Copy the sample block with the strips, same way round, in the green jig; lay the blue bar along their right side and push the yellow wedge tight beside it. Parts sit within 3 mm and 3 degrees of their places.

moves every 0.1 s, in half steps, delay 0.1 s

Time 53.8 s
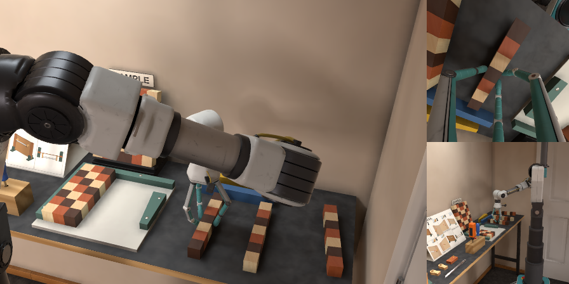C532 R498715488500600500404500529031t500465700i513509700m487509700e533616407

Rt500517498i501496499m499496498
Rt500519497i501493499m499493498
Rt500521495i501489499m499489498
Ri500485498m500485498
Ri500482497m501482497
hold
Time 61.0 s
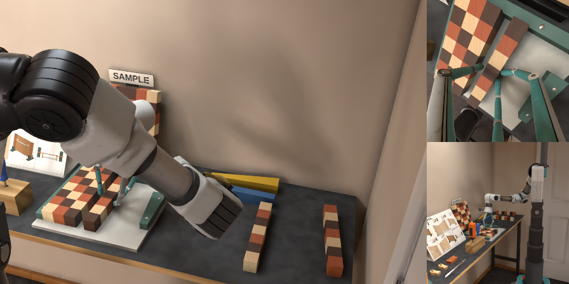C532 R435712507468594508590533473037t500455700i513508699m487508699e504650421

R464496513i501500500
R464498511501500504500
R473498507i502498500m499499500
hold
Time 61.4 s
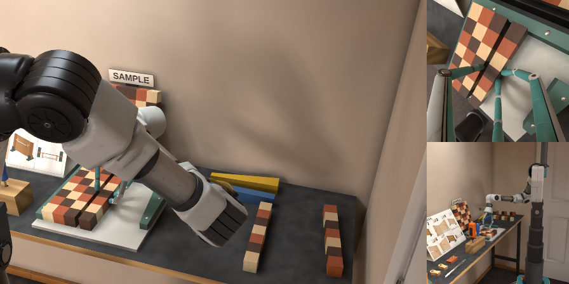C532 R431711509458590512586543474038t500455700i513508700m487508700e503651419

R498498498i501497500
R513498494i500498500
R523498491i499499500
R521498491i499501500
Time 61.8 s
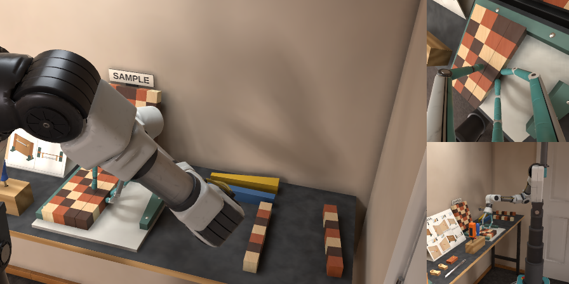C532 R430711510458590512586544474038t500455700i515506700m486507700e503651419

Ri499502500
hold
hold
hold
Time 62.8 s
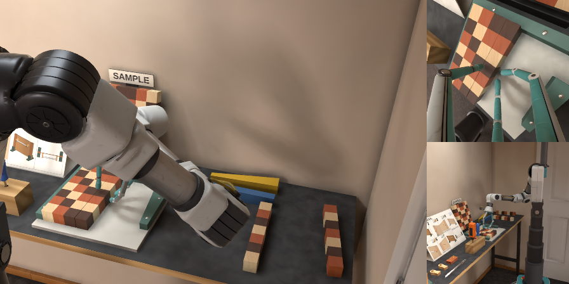C532 R433709508458590512586544474037t500455700i513508700m486507700e505650418

R567458485499498494500
R610472476497496492500e573438469
R646484467495496489500
R670490464496496485500
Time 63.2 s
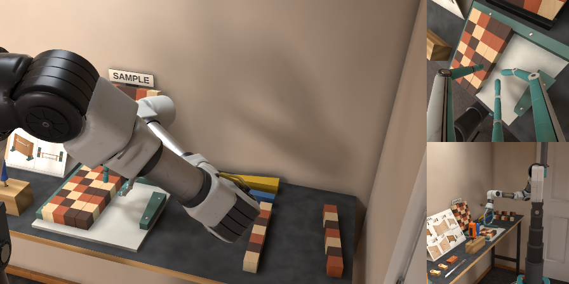C532 R439703507460591512587542475037t500455700i513508700m486507700e511645416

R679494459496496485500
R683494462496494485500
R683496460496494485500
R683496462496494483500
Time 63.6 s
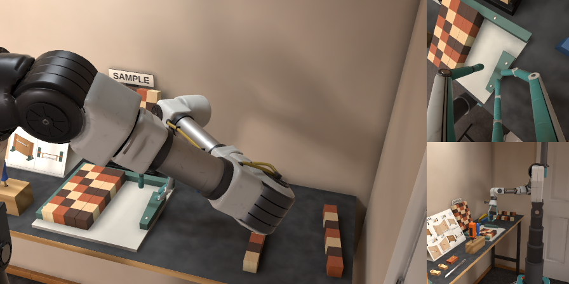C532 R469702501467594509591535476037t500455700i513508700m486507700e525631408

R683496460496496483500
R683494460496496483500
R683494460496496483500
R683494460496494483500
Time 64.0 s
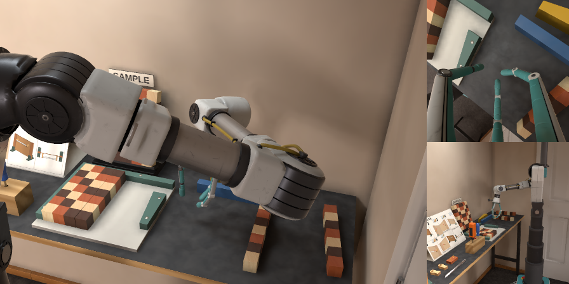C532 R499703494474596506594527478037t500455700i513508700m486507700e534616400

R683496460496494483500
R683494462496494483500
R683494460496496483500
R683494460496496483500
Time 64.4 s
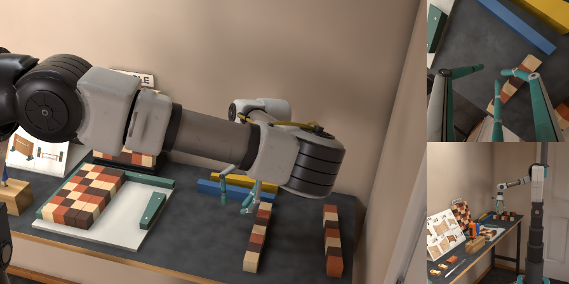C532 R528703488482598504596519480037t500455700i513508700m486507700e538602397

R683496460498496482500
R683496458498496482500
R681496457498496482500
R675496458496496483500
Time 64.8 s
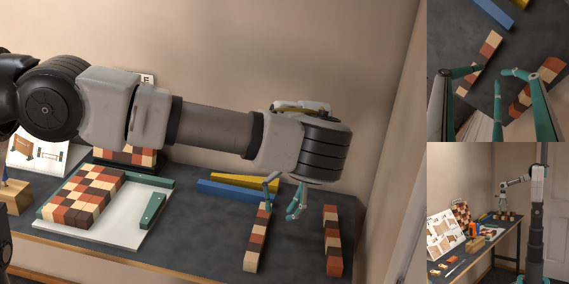C532 R557703482490599502598510482037t500455700i513508700m486507700e540596397

R661502461496496485500
R623512468498496488500
R582520478
R542524485
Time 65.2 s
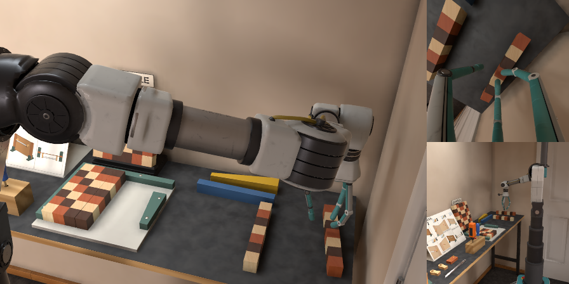C532 R584703476497600501599503484037t500455700i513508700m486507700e538602400

R517522492
R503516494
hold
R498500498
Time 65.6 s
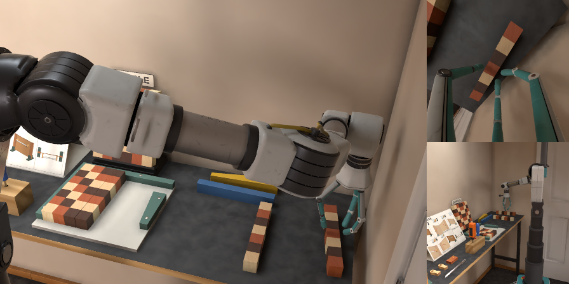C532 R590707474499600500599501485037t500455700i513508700m486507700e537607403

R496498497500500498500
R496496497
hold
hold
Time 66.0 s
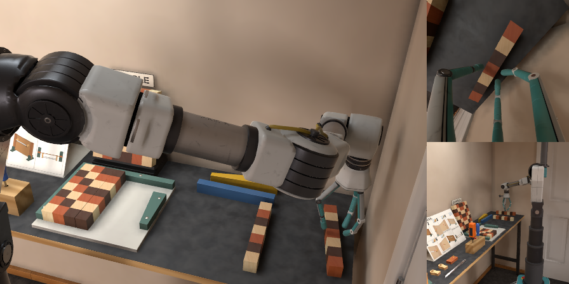C532 R590708475500600500599500485037t500455700i513508700m486507700e536607403

hold
hold
R497494496
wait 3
R497500496
R495510493
R495524493
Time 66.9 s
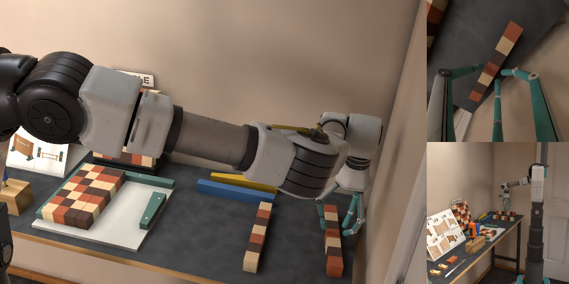C532 R590708474500600500599500485037t500455700i513508700m486507700e537607402

R495536493
R495534495
R497526496
R497512496
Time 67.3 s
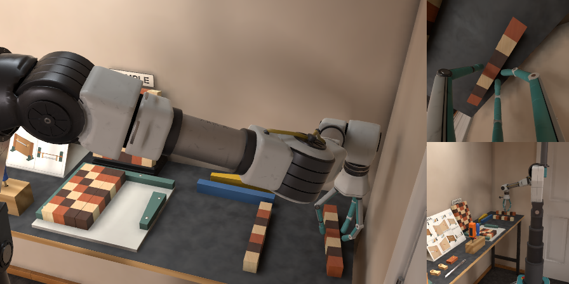C532 R590713474499600500599501485037t500455700i513508700m486507700e535611403

hold
hold
hold
Rt500513500
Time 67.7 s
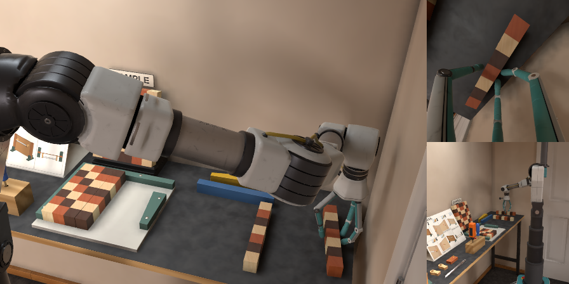C532 R590715474500600500599500485037t500455700i513508700m486507700e535612404

Rt500516500
Rt500516499
Rt500517498m501499500
Rt500519497i500497500m501497500
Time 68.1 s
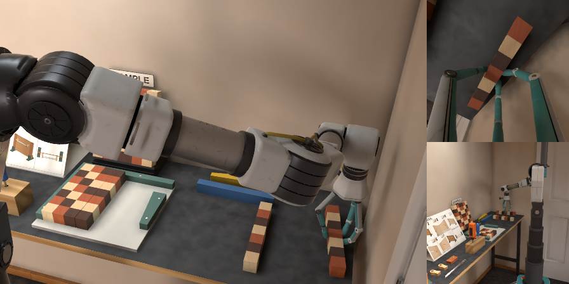C532 R589715474500600500599500485032t500467700i513510700m486510700e535612404

Rt500520496i501493499m502494499
Rt500521495i501488499m502489498
Rt500521494i500483497m502484496
Ri498482496m503481495
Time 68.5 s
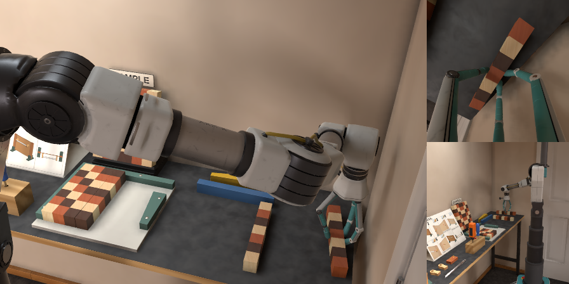C532 R590715474500600500599500485031t500471700i514512700m487512700e535612404

hold
hold
hold
R496490497
R496482497
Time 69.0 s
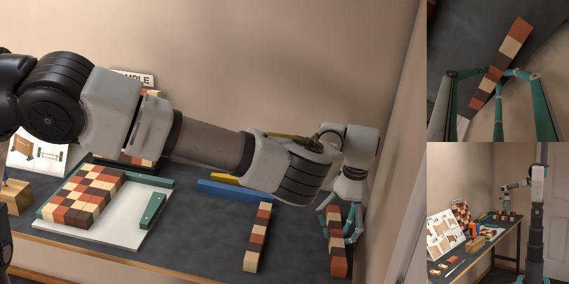C532 R590715474500600500599500485030t500469700i514510699m487510699e535612404

R496460497
R494436497
R480418497
R460412501500502500500e524426473
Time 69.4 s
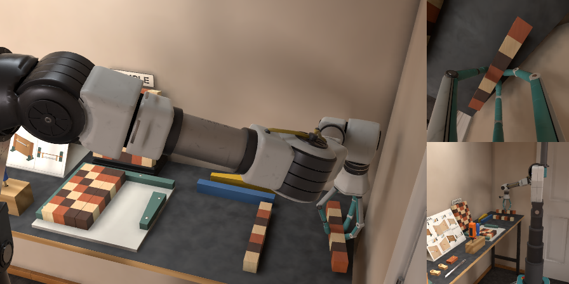C532 R589710474500600500599500485030t500469700i514510699m487510699e536609403

R416428511e524412473
R374448520500504500500
R337470525500504500500
R317484528500506502500
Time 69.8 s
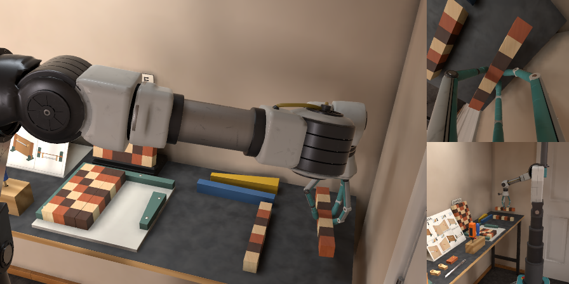C532 R577700477501600500599499484030t500469700i514510699m487510699e540594398

R307492527
R305494529500506502500
R305494529
R306494531502506502500
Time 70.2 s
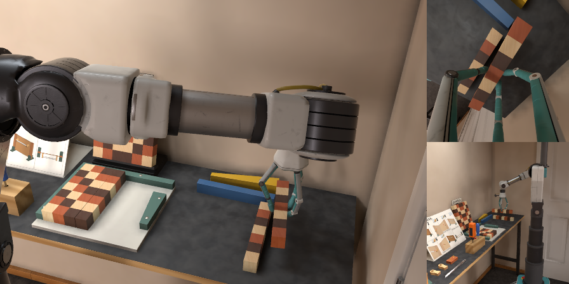C532 R549699482501600499598499481030t500469700i514510699m487510699e541587398

R308496533
R308496535502506502500
R308496535
R306494537500504500500
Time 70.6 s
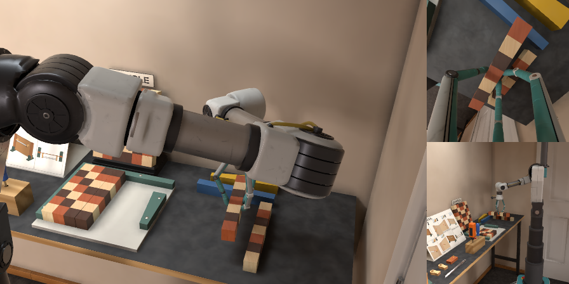C532 R519699487500600500598500478030t500469700i514510699m487510699e538604398

R306494535500504500500
R306494535500504500500
R308494535500506500500
R308496535
